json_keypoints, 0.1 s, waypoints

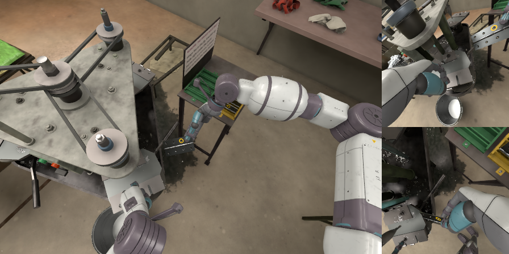R 633 -434 809, 3 90 -44, 19 -44 -88, 0, tips 21 49 153, 29 66 154, 5 66 153. L 630 -135 781, -13 4 -99, -95 29 13, 0, tips 45 -96 117, 40 -137 149, 7 -50 80. Base. Camera 512 -158 1461, 18 -44 -88, -85 -52 8
{"right": {"points": [629.7, -542.1, 861.7, 631.4, -430.1, 817.7, 635.2, -438.8, 800.1], "thumb": [21.3, 49.0, 152.7], "index": [29.2, 66.5, 153.8], "middle": [5.3, 66.4, 153.0]}, "left": {"points": [645.5, -139.9, 900.2, 620.8, -132.4, 782.5, 639.8, -138.2, 779.9], "thumb": [44.7, -96.0, 117.3], "index": [40.0, -136.6, 149.4], "middle": [7.4, -49.8, 79.7]}, "base": [0.0, 0.0, 0.000]}

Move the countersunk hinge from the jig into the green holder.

{"right": {"points": [621.2, -569.5, 889.0, 634.9, -464.1, 832.4, 639.2, -475.7, 815.7], "thumb": [23.1, 65.9, 146.6], "index": [28.9, 55.5, 150.3], "middle": [6.0, 62.2, 151.7]}, "left": {"points": [644.9, -139.7, 901.2, 621.4, -131.8, 783.4, 640.3, -137.8, 780.9], "thumb": [44.8, -95.4, 117.6], "index": [39.5, -136.1, 149.6], "middle": [7.4, -49.8, 79.6]}, "base": [0.6, -0.3, 0.000]}
